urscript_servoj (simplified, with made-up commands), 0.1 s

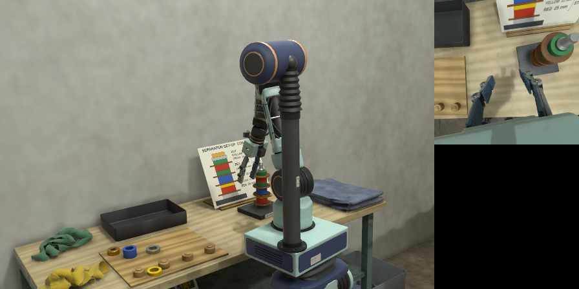R joints 8 17 -29 114 34 39 -62, 481 -229 1082, 36 1 -93, 5 -100 1, 68. Torso joints 423. Base. Camera -942 1148 1674, 74 -63 -22, -66 -75 -5
servoj([0.1442, 0.2945, -0.5068, 1.9871, 0.5914, 0.6754, -1.0875])
rq_move(130)
set_torso([0.423])
set_base([0.000, 0.000, 0.0000])

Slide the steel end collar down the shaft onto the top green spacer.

servoj([0.0571, 0.2565, -0.4680, 2.0798, 0.5827, 0.5871, -1.0183])
set_base([0.000, 0.000, -0.0003])
